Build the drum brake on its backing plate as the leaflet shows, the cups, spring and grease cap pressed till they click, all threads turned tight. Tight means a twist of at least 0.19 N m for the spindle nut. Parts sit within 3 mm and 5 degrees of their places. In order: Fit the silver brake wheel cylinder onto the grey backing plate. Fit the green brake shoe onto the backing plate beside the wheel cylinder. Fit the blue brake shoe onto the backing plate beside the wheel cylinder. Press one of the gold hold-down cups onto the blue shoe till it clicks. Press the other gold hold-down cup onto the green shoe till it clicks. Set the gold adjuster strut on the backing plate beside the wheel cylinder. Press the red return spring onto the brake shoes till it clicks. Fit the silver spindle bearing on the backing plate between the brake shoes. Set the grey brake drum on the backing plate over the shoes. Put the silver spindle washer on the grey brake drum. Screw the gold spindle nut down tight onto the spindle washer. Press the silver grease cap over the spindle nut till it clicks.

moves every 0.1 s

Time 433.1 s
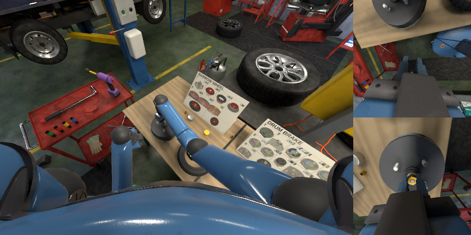C558 R475695360500600500428500430023e519635293 L444674317502597525534523409023e443655231

hold
hold
hold
hold
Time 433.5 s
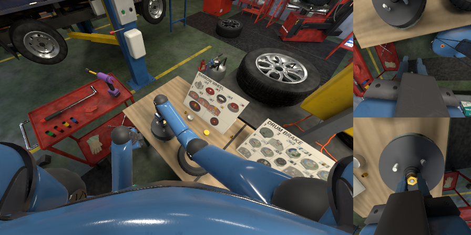C558 R474695360499600500427500431036e519635293 L444674317502597526534523409023e443655231

hold
R500499500500496500500
R501499500500477500500
R501500500500457500500
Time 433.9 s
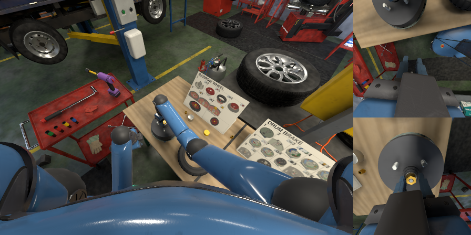C558 R475695360500600500439500421036e519635293 L444674317502597526534523409023e443655231

R501500500500449500500
R500500500500448500500
R499499500499447500500
R499500500499447500500
